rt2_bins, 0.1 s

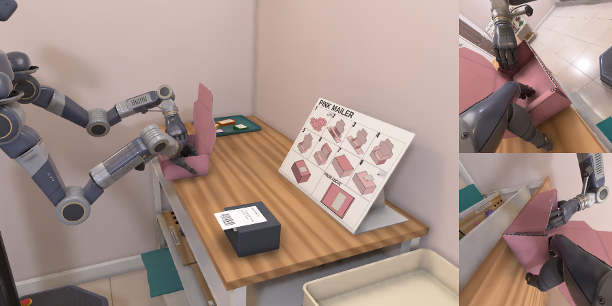R 595 -100 887, 67 -4 -75, 9 100 3, 35, tips 15 22 124, 21 72 125, 4 72 125, -13 73 122, -27 75 109. L 589 117 868, 10 2 -99, 5 100 2, 96, tips 15 12 123, 21 -106 124, 4 -106 126, -12 -107 121, -28 -104 102. Base. Camera 300 -1234 1419, 33 86 -38, 93 -36 0

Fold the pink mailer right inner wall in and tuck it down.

0 128 128 128 128 128 128 163 128 128 128 128 128 128 128 128 128 128 128 128 128 128 128 128 128 128 128 128 128 0 128 128 128 128 128 128 128 127 127 128 128 128 128 128 128 128 128 128
